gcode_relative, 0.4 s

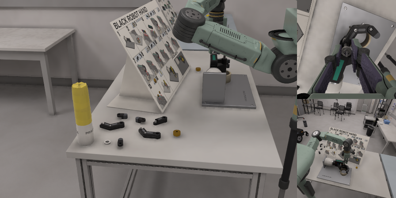R 458 -336 164, 0 -1 -100, -95 -31 0, 20. Base. Camera 512 1155 609, 15 -89 -43, -99 -16 -2

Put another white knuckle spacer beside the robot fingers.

G91 G1 X0.0 Y0.0 Z-30.5 A0.0 B0.0 C0.0 S0.0
